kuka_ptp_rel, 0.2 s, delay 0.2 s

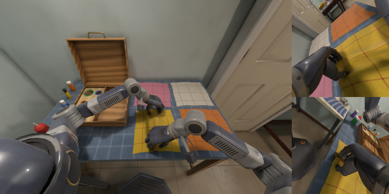R joints 37 56 -87 116 78 -73 -29, 293 13 14, 0 2 -100, -21 98 2, 30, tips 15 29 123, 21 75 125, 4 72 125, -12 68 122, -28 70 109. L joints 41 63 -78 94 76 -67 -23, 483 61 15, 1 -1 -100, -37 93 -1, 46, tips 15 -17 124, 21 -77 125, 4 -78 125, -13 -74 122, -28 -76 109. Torso joints 471. Base. Head 14 46. Camera 110 21 534, 67 17 -72, 25 -97 0

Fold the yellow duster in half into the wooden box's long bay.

R: PTP_REL {A1 0.03, A2 0.05, A3 0.08, A4 0.04, A5 0.09, A6 -0.07, A7 0.00}
R: GRIP(46.8)
R: SET_thumb({thumb_x -0.9, thumb_y -3.8, thumb_z 0.0})
R: SET_middle({middle_x 0.0, middle_y 1.3, middle_z -0.1})
L: PTP_REL {A1 0.05, A2 -0.09, A3 -0.06, A4 0.01, A5 -0.07, A6 0.05, A7 -0.04}
L: GRIP(15.7)
L: SET_thumb({thumb_x -1.1, thumb_y 6.9, thumb_z 3.6})
L: SET_index({index_x 0.0, index_y -1.5, index_z 0.6})
L: SET_middle({middle_x -0.1, middle_y 1.2, middle_z 1.0})
L: SET_ring({ring_x 0.0, ring_y 4.7, ring_z 0.1})
L: SET_little({little_x -0.1, little_y 3.8, little_z 0.0})
